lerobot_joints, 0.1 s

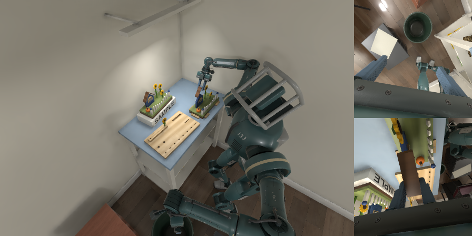R joints 71 129 -72 107 -52 80 -70, 214 -534 214, 29 34 -89, -73 68 2, 29. L joints -38 129 37 96 119 -80 28, 459 341 240, 0 0 -100, 0 -100 0, 110. Torso joints 411. Base. Camera 427 508 1060, 0 -66 -75, -100 7 -6
{"right_j1.pos": 70.8, "right_j2.pos": 129.4, "right_j3.pos": -72.5, "right_j4.pos": 106.8, "right_j5.pos": -52.1, "right_j6.pos": 80.3, "right_j7.pos": -70.0, "right_grip.pos": 26, "left_j1.pos": -37.6, "left_j2.pos": 128.9, "left_j3.pos": 37.1, "left_j4.pos": 95.8, "left_j5.pos": 119.3, "left_j6.pos": -80.4, "left_j7.pos": 27.6, "left_grip.pos": 100, "t1.pos": 410.6, "forward.pos": 0.0, "left.pos": 0.0, "turn_left.pos": 0.0}

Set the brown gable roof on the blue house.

{"right_j1.pos": 71.2, "right_j2.pos": 130.1, "right_j3.pos": -76.3, "right_j4.pos": 108.2, "right_j5.pos": -52.9, "right_j6.pos": 78.1, "right_j7.pos": -72.1, "right_grip.pos": 0, "left_j1.pos": -37.7, "left_j2.pos": 128.9, "left_j3.pos": 37.0, "left_j4.pos": 95.8, "left_j5.pos": 119.3, "left_j6.pos": -80.4, "left_j7.pos": 27.6, "left_grip.pos": 100, "t1.pos": 410.6, "forward.pos": -0.2, "left.pos": -0.1, "turn_left.pos": 0.0}
